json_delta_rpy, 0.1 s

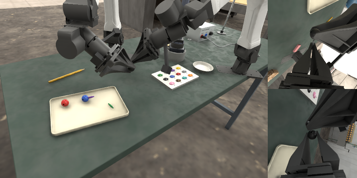R 317 -179 91, 6 80 -60, 6 60 80, 22. L 285 -177 100, -5 -80 -60, 30 -58 76, 4. Camera 790 -109 375, -78 -9 -61, -16 99 6

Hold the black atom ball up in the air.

{"right": {"position": {"x": -2.9, "y": -0.7, "z": 0.6}, "rotation": {"roll": -0.1, "pitch": -0.4, "yaw": -0.2}, "grip": 0.16}, "left": {"position": {"x": -1.4, "y": -0.6, "z": 0.4}, "rotation": {"roll": -0.2, "pitch": 0.1, "yaw": -0.3}, "grip": 0.00}}
